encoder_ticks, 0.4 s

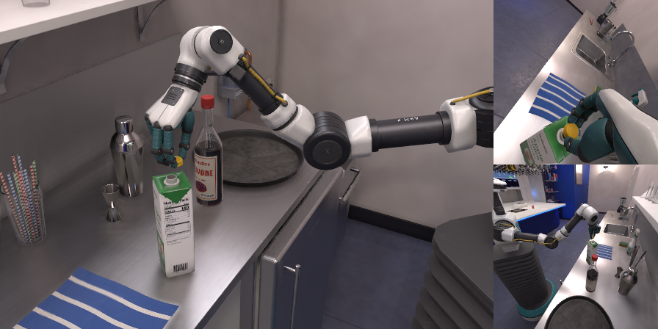R joints 73 20 64 40 -108 -34, 629 -333 279, 2 1 -100, 78 63 2, 20, tips 14 28 124, 24 62 125, 7 63 125, -10 43 56, -22 42 51. Torso joints 379. Camera 763 513 746, -27 -83 -49, -95 30 2
2882,2280,2780,2499,816,1658,20,14,28,124,24,62,125,7,63,125,-10,43,56,-22,42,51,379

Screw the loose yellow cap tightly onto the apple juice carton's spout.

2923,2269,2658,2484,842,1558,5,15,45,119,23,55,123,6,54,122,-11,43,56,-21,42,51,379
